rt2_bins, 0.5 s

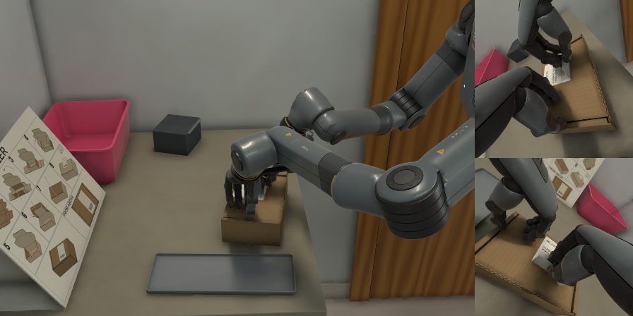R 555 8 876, -2 0 -100, 100 1 -2, 0, tips 16 41 122, 24 53 125, 6 53 125, -13 46 120. L 586 102 861, 2 4 -100, -40 92 2, 32, tips 18 -21 124, 26 -69 124, 6 -70 125, -15 -70 121. Base. Camera 393 1103 1577, 18 -85 -50, -98 -19 -3

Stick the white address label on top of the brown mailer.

0 128 128 127 128 136 129 255 129 129 127 128 128 128 128 128 128 128 128 128 128 128 124 128 128 128 242 128 119 126 128 131 128 128 130 128 128 128 128 128 128 128
